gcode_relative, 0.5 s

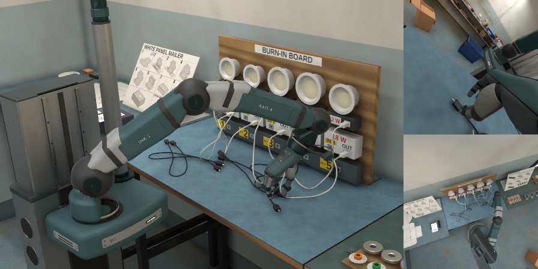R 370 401 55, -13 6 -99, -45 -89 0, 14, tips 15 26 124, 15 67 125, 6 44 74. Base. Camera 1169 -713 802, -65 66 -38, 73 68 -5

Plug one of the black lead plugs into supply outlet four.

G91 G1 X-2.2 Y0.5 Z-35.3 A0.0 B0.0 C0.0 S14.3
